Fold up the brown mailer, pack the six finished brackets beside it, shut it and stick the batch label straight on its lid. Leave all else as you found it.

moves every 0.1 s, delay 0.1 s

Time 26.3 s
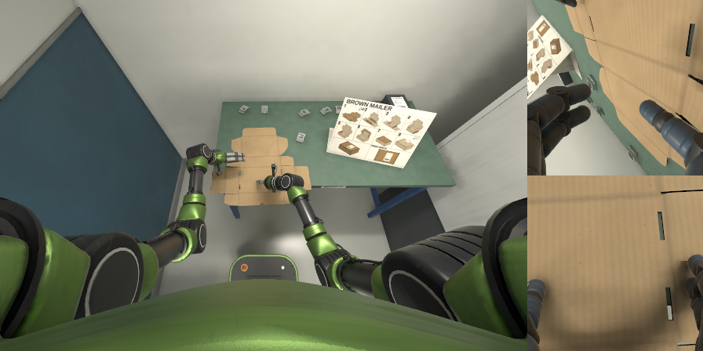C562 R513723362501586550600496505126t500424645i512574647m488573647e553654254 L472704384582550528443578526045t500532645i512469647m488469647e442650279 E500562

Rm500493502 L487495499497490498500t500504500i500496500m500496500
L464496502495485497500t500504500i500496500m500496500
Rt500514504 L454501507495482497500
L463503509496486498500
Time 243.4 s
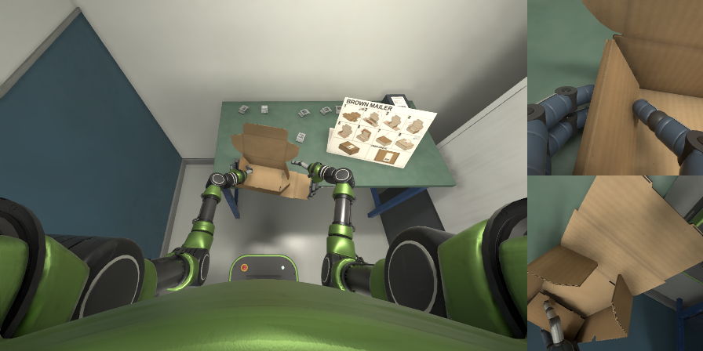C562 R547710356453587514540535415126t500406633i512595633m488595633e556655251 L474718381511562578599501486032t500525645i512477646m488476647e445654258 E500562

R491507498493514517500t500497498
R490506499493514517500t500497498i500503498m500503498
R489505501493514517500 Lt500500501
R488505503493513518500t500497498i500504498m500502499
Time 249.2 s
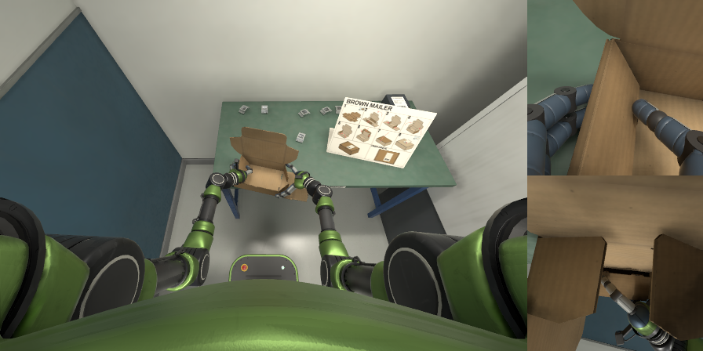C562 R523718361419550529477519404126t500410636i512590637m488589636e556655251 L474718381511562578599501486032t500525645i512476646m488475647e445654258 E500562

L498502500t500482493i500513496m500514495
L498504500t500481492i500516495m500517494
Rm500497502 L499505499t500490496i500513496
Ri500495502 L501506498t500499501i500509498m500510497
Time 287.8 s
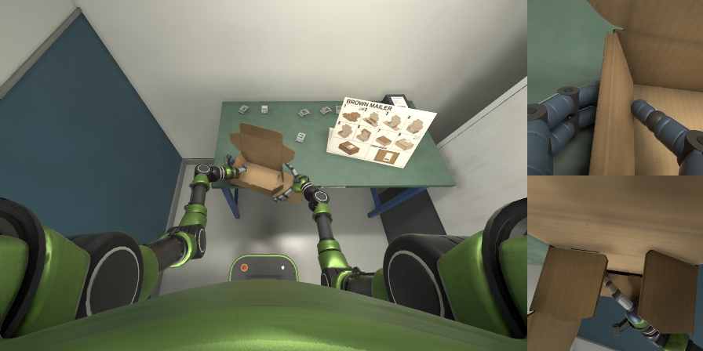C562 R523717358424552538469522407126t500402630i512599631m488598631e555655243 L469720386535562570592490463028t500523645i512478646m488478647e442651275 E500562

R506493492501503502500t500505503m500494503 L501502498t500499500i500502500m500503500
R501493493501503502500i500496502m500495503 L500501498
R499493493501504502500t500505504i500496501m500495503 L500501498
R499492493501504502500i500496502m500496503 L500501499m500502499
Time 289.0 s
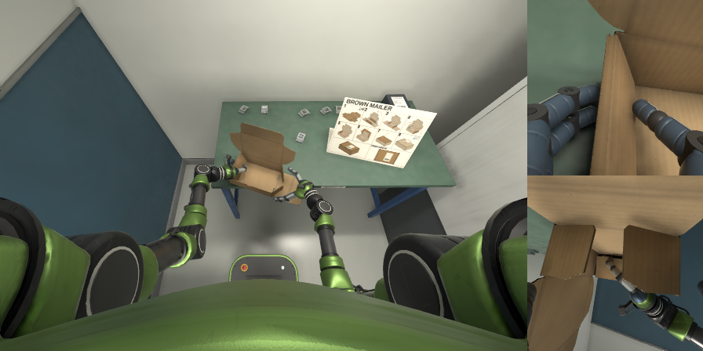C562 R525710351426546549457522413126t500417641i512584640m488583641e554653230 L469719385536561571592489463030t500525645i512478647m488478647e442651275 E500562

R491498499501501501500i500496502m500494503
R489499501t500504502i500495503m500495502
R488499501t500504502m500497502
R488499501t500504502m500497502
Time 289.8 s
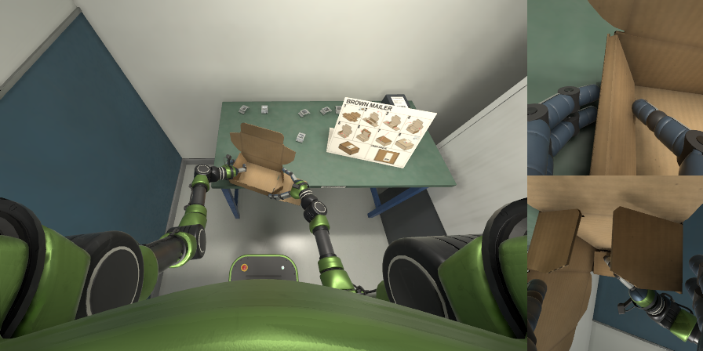C562 R519709352426545550455523414126t500427646i512574646m488574646e556653229 L469719385536561571592489463029t500524646i512478647m488478647e442651275 E500562

Rt500497499i500499500
hold
hold
R500501499t500501500i500499500m500499500
R500503500500501500500
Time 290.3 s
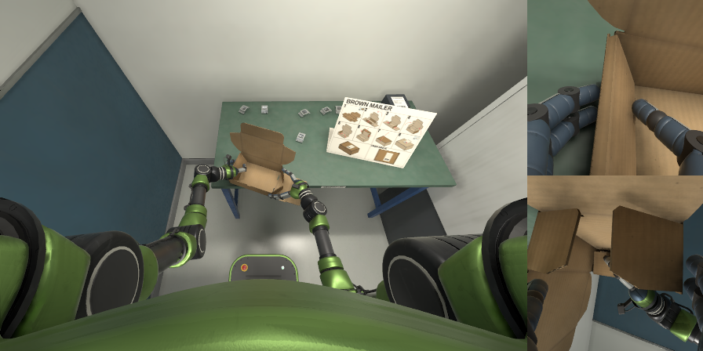C562 R519709352426545550455522414126t500426646i512573647m488573646e556653230 L469719385536561571592489463029t500524646i512478647m488478647e442651275 E500562

R500504500t500506502i500495502m500495502
R500505500500502500500t500502500i500497500m500497500
R500504499t500506502i500495502m500494502
R500504499t500514503i500489503m500489503
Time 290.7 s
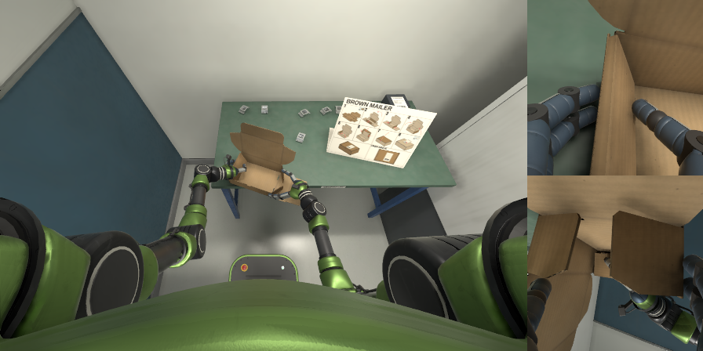C562 R519710352426545551454522414123t500430647i512570647m488570647e556653230 L469719385536561571592489463029t500524646i512478647m488478647e442651275 E500562

R500503499t500523504i500482504m500482504 L500501499
Rt500527503i500478504m500478504
R499501500500501500500t500524502i500480503m500480503
R500501500t500510500i500488500m500489500 Lm500503499
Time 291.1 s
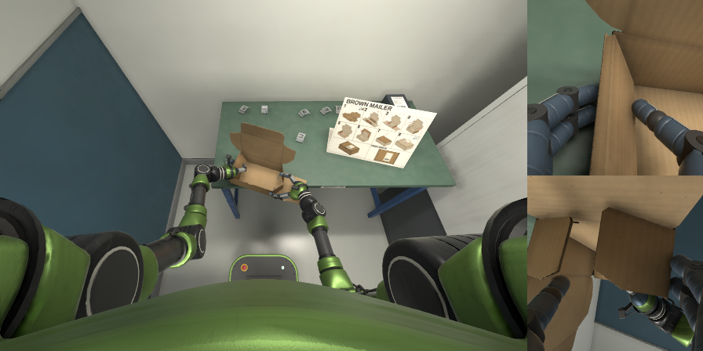C562 R519712351427545551454522414089t500451650i512557650m488555651e556653230 L469719386535561571592489463030t500524646i512477647m488476647e442651275 E500562

Rt500474494i500517494m500520494
Ri500524493m500526493
R500499500t500475495i500525492
Ri500509497m500507498
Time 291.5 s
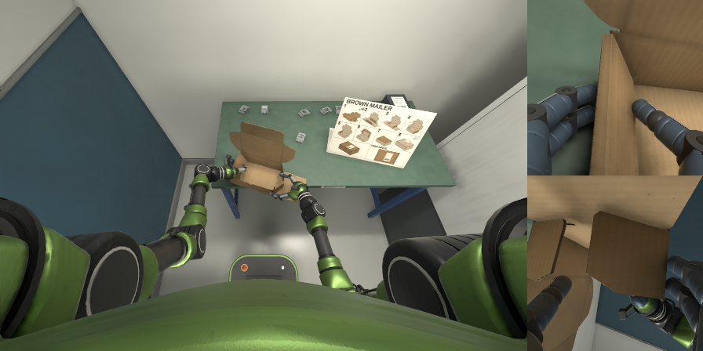C562 R519712351427545552453522415103t500442648i512562648m488562648e556653230 L469719386535561571592489463031t500524646i512477647m488476647e442651274 E500562

Ri500499500m500498500
Ri500495502m500496501 L500501498
Ri500495502
hold
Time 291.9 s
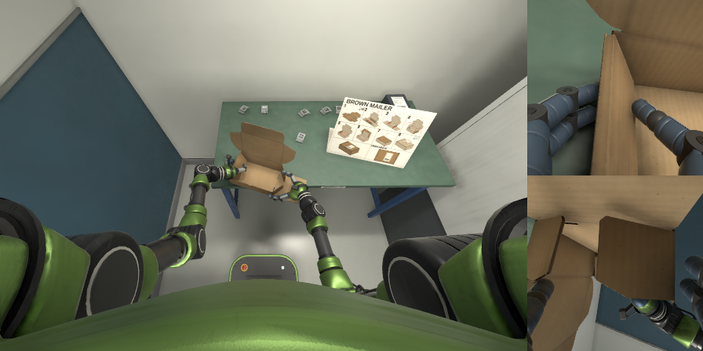C562 R519712351427545552453522415120t500432646i512570645m488568646e556653230 L469719386536561571592489463031t500524646i512477647m488476647e442651274 E500562

hold
R501496499t500497500i500502500m500502500
R502493498t500496500i500504500m500504500 L500500498
R505492497t500496500i500504500m500504500 Li500502499
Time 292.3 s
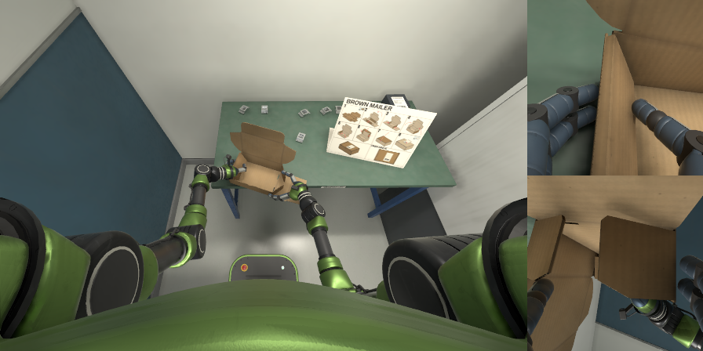C562 R519712351427545552453522415119t500432645i512567646m488568646e556653230 L469719385536561571592489463030t500524646i512477647m488476647e442651274 E500562

R507495496t500497500i500503500m500503500
R509497496t500496500i500504500m500504500
R511499497
R512500498t500495499i500504499m500504499
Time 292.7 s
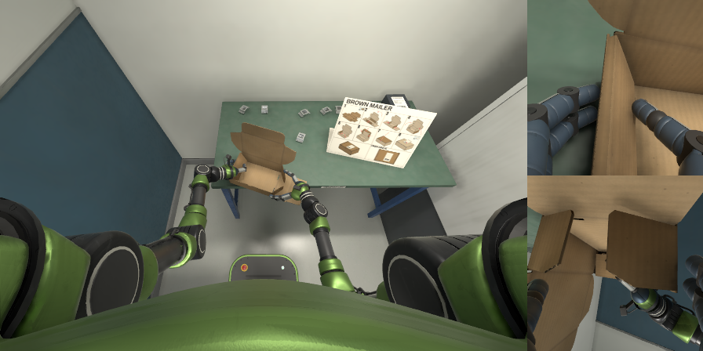C562 R521710350427545552453522415126t500426645i512573646m488573646e555653228 L470719385536561571592489463030t500524646i512478647m488477647e442651274 E500562

R511502498
R510502499t500495497i500505497m500505497
R508503500500499499500t500498498i500503498m500503498
R505503502500498498500t500495496i500506496m500506496
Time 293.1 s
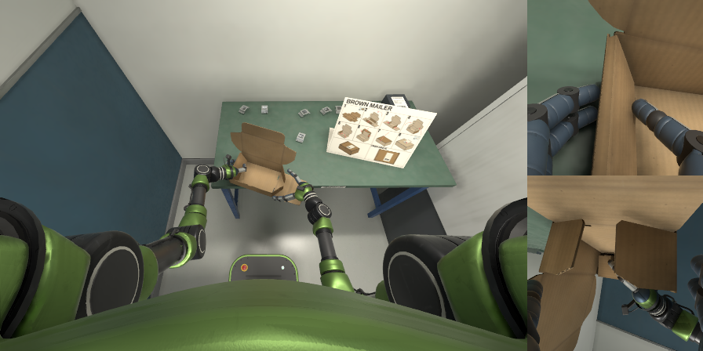C562 R525711350427545552453522415126t500421644i512577645m488577645e554653228 L470719385536561571592489463030t500524646i512478647m488477647e442651274 E500562

R502504504501497498500t500498499i500503499m500503499
R500505505501497498500t500494496i500506496m500506496
R499506506500496498500i500505497
R499506506500496498500t500494496i500506496m500506496
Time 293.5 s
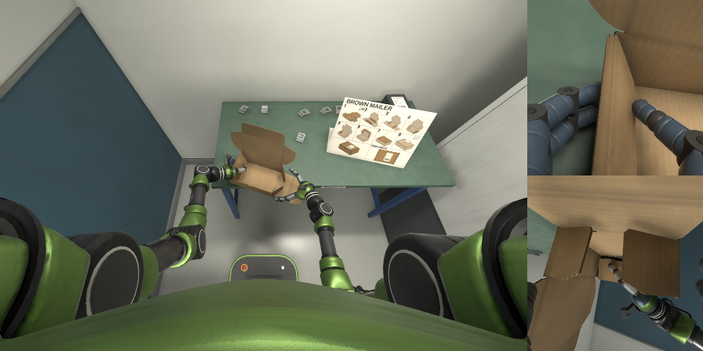C562 R527712351427546550456524413126t500417641i512582642m488582642e554653230 L470719385536561571592489462030t500524646i512478647m488477647e442651274 E500562

R499506506500496498500t500497498i500503498m500503498
R499506505501496498500t500495496i500505496m500506496
R499505506501496498500t500497497i500503497m500503497
R499505506500496498500t500494495i500506495m500506495
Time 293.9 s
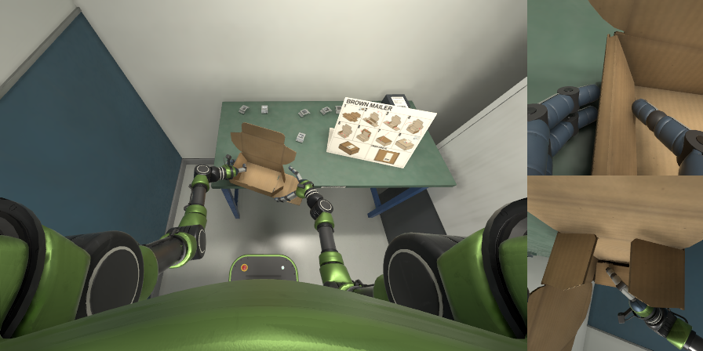C562 R526715354425548546461525411126t500411636i512588638m488588638e554654235 L470719385536561571592489463030t500524646i512478647m488477647e442651274 E500562

R499506506500497498500t500496497i500504497m500504497
R499506505500497498500t500493496i500507496m500507496
R499505505500496498500
R499505505500496498500t500494496i500507496m500506496
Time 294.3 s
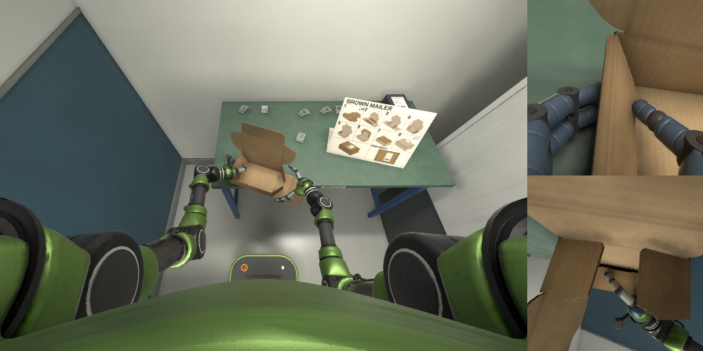C562 R526717356424549543465526410126t500404632i512594633m488594633e554654239 L470719385536561571592489463030t500524646i512478647m488477647e442651274 E500562

R498505506
R493504505500498499500m500503498
R488502505
R485500505
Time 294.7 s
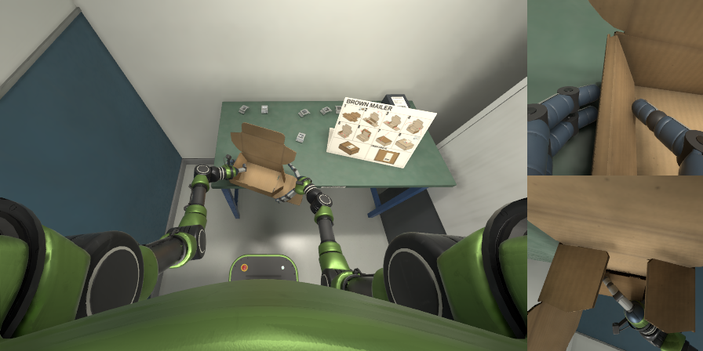C562 R525718357424550541469526409126t500400629i512599631m488597632e555655242 L469719385536561571592489463030t500524646i512478647m488477647e442651274 E500562

R484500505
R485500505
R485500505
R490500503
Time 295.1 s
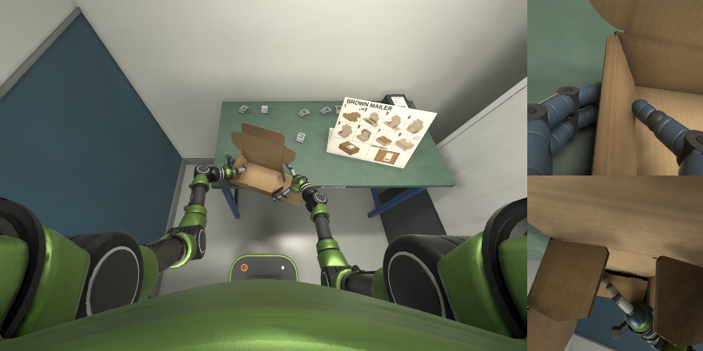C562 R520719359424551540469526409126t500400629i512599631m488598631e555655244 L470719385536561571592489463030t500524646i512478647m488477647e442651274 E500562

hold
R498499500
Rm500499500
Rt500504503i500497502m500497502
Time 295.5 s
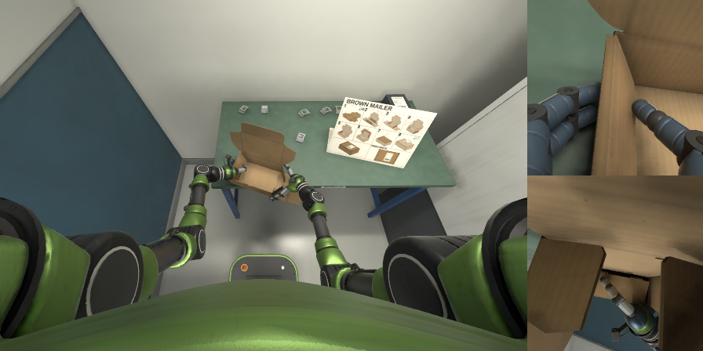C562 R518719360424551540469526409126t500400629i512599631m488598631e555655245 L469719385536561571592489462030t500524646i512478647m488477647e442651274 E500562

Rt500508506i500493505m500494504
Rt500511508i500491506m500492505
Rt500510507i500491506m500492505
Li500501500
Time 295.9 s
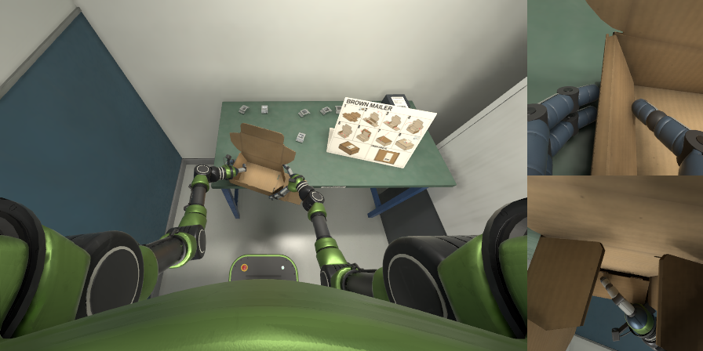C562 R518719361424551540469526409126t500406633i512595634m488593635e555655245 L469719385536561571592489463030t500524646i512478647m488477647e442651274 E500562

Rt500507504i500494504m500494504
Rt500502501i500498502m500498502
Rt500499499i500499500m500500501
Rt500499500i500500499m500500499
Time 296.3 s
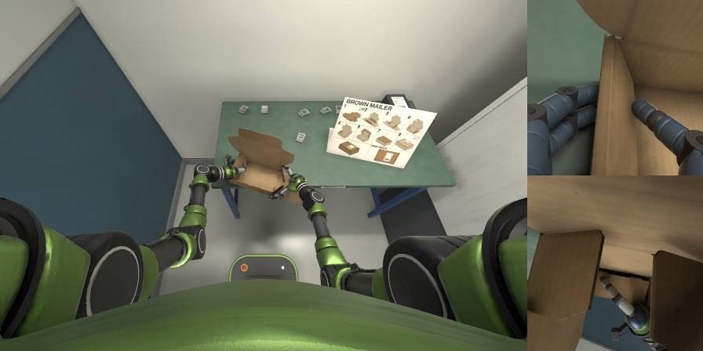C562 R518719361424551540469526409126t500409636i512593635m488591636e555655245 L469719385536561571592489463030t500524646i512477647m488476647e442651274 E500562

Rt500499499i500501499m500500499
Rt500505503i500502499m500503498
Rt500509505i500499501m500501500
Rt500508505
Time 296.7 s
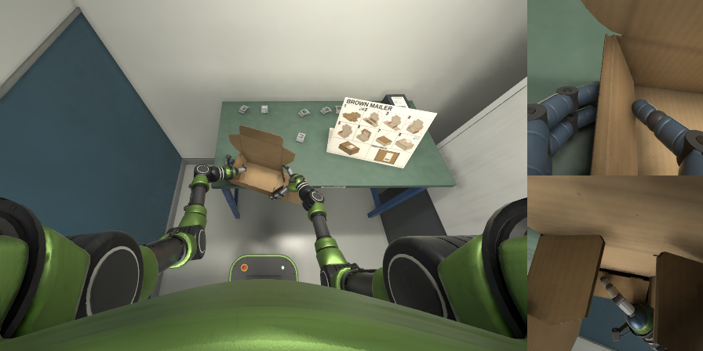C562 R518719361424551541469526409126t500409635i512595633m488594634e555655245 L469719385536561571592489463030t500524646i512477647m488476647e442651274 E500562

Rt500507504i500495503m500497502
Rt500507504i500493505m500496503
Rt500505503i500494504m500496502
hold
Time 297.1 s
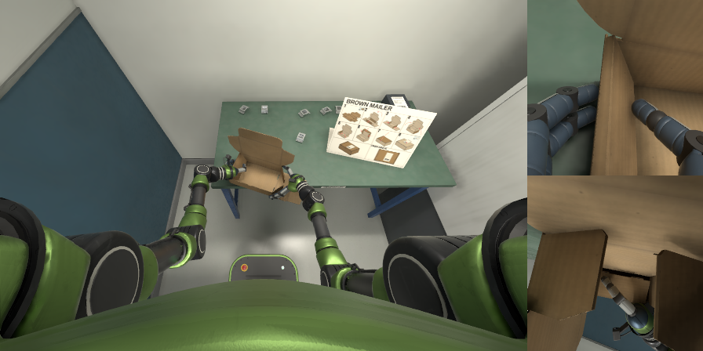C562 R518719361424551541469526409126t500412637i512593635m488593635e555655245 L469719385536561571592489463030t500524646i512477647m488476647e442651274 E500562

Rt500504502m500498501
Rt500503501i500497501m500499500
Rt500501501i500498501m500501499
Rt500501501i500497502
hold
Rt500501501i500498501
Ri500499501m500501500
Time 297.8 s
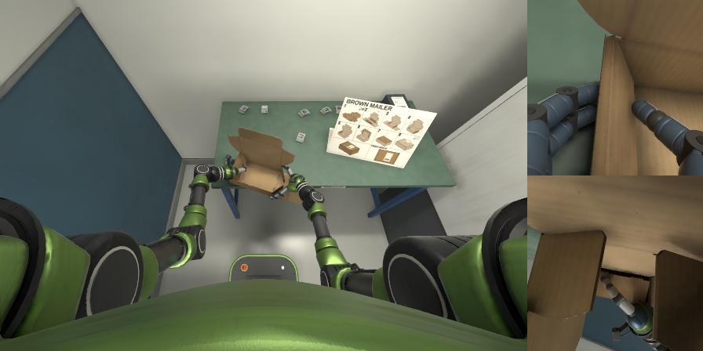C562 R518719361424551541469526409126t500410636i512593635m488593634e555655245 L469719385536561571592489463030t500524646i512477647m488476647e442651274 E500562

Ri500500499
Rt500502501i500501500
Rt500502501m500501500
Rm500501499
